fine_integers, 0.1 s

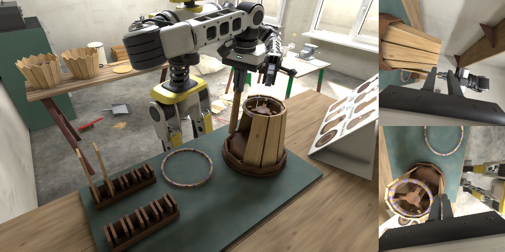R 368 -120 247, -1 0 -100, -100 -9 1, 5. L 393 37 234, 40 -92 0, 0 0 100, 26. Base. Camera 702 -682 568, -57 57 -59, 72 70 -1
36812,-11999,24736,23173,-21092,-71,495,39286,3699,23355,15444,3203,3219,2577,0,0,0

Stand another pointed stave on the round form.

37251,-11983,23436,23109,-21034,-209,0,39322,3699,23319,15445,3203,3213,2577,-23,0,-3
